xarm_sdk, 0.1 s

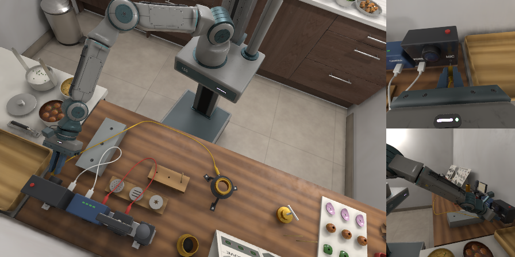R 828 -188 61, 81 16 -56, 20 -98 0, 11. Base. Camera 842 254 881, -46 -14 -88, -51 85 14
arm.set_servo_cartesian([827.7, -188.1, 61.0, 179.6, -56.0, 11.7])
arm.set_gripper_position(86)
base.move(0.0, 0.0, 0.0)

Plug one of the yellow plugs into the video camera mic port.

arm.set_servo_cartesian([833.0, -187.8, 58.3, 179.6, -56.0, 11.7])
arm.set_gripper_position(0)
